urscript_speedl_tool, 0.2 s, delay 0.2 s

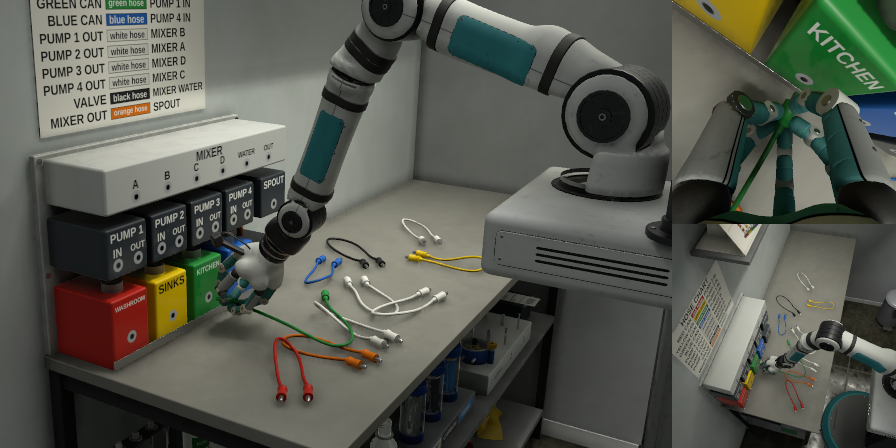R -183 586 1406, -54 78 31, 67 19 71, 12, tips 0 -14 144, 20 -7 146, 7 11 143, -8 13 144, -15 -6 143. Base. Camera 641, 1 29 96, 100 -3 0

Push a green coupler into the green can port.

speedl(in_tool([0.016, -0.005, 0.013, 0.03, 0.02, 0.02]), a=5)
rq_move(255)
set_thumb([0.000, -0.026, 0.016])
set_index([0.030, -0.010, 0.020])
set_middle([0.020, 0.025, 0.020])
set_ring([-0.020, 0.030, 0.020])
set_little([-0.030, -0.010, 0.020])
set_base([0.000, 0.000, 0.00])
